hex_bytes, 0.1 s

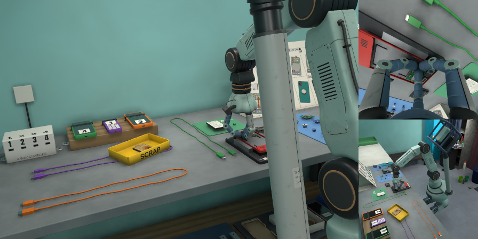R 183 410 1018, 3 100 -1, -35 2 94, 6, tips 0 -11 133, 9 5 132, -10 6 133. Base. Camera 440, -2 32 95, 100 6 0

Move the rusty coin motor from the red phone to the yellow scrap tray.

7F67FC7E7800800800FFF800800800800800800800800800800800800
